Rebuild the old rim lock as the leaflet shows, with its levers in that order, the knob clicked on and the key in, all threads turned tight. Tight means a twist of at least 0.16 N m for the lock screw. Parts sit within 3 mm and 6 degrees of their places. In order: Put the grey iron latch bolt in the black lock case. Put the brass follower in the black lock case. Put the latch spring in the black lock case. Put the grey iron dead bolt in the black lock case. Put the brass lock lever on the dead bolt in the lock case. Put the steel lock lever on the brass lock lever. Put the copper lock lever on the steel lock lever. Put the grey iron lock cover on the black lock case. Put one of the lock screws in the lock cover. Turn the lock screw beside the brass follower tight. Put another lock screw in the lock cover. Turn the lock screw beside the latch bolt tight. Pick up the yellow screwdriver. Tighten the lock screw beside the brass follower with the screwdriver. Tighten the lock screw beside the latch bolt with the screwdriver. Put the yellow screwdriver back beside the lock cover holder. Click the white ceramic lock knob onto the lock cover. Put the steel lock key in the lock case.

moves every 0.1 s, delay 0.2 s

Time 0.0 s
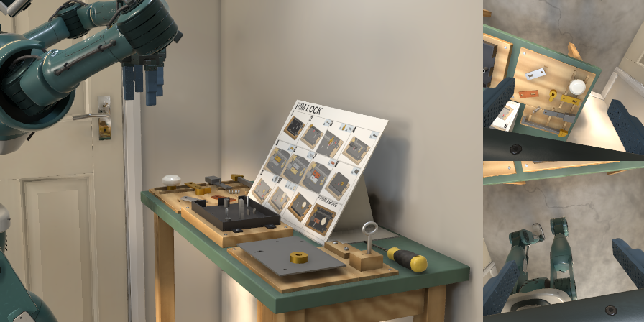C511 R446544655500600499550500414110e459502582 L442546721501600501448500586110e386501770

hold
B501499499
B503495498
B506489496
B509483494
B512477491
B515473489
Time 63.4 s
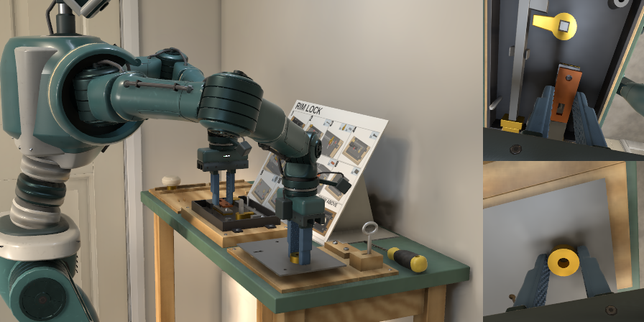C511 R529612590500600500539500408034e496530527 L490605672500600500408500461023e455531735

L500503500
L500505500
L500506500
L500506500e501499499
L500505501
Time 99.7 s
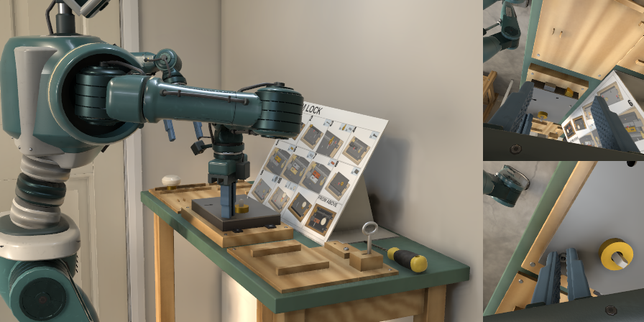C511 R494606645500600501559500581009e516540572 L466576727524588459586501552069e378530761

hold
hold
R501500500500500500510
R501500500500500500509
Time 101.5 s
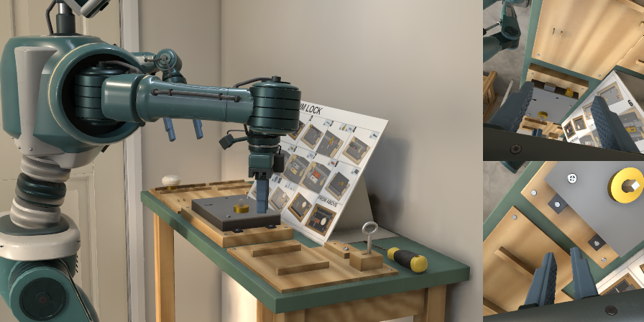C511 R517600632499600501503499600018e513535555 L466576727524588459586501552069e378530761

R541503478500460499500
R540504478500460499503e497499492
R540507478500460499500e498497494
R539508479500459499500e499501498
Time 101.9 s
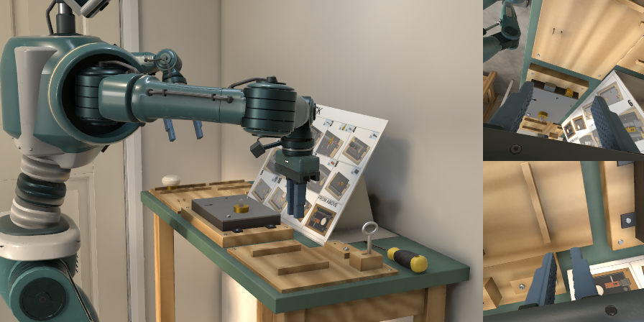C511 R534600622499600500448499585020e511534550 L466576727524588459586501552069e378530761

R535511480500460500500e500504500
R532514482500461499500
R523517487500466499500
R514515493500473499500
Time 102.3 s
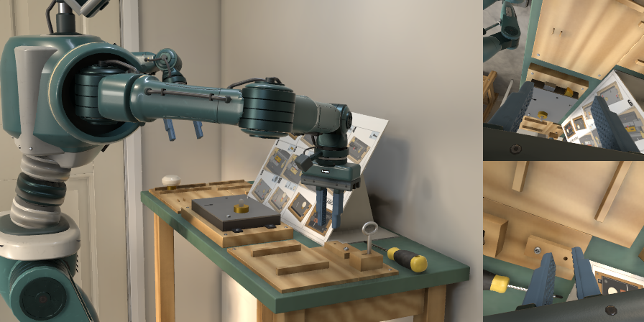C511 R549604613499600500410499544021e511535550 L466576727524588459586501552069e378531761

R506510497500484499500
R502504499
hold
hold
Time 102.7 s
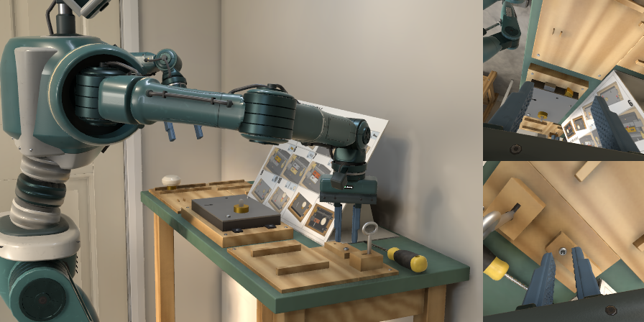C511 R554609610500600500401500513021e511537550 L466576727524588459586501552069e378531761

R500505500
R500510500
R500512500
R500509500
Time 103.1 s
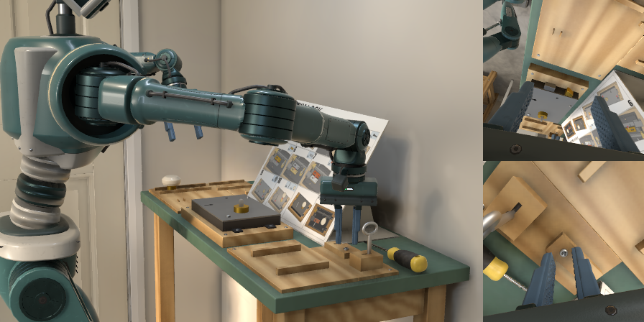C511 R554611610500600500401500513021e511538551 L466576727524588459586501552069e378531761

R500505500
hold
hold
R500501500500500500479
hold
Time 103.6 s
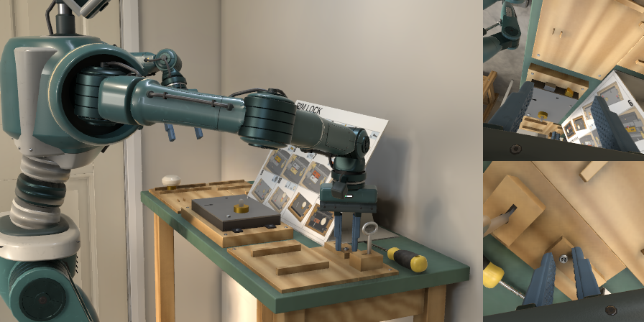C511 R554614610500600500401500513021e511539551 L466576727524588459586500552069e378531761

hold
hold
hold
hold
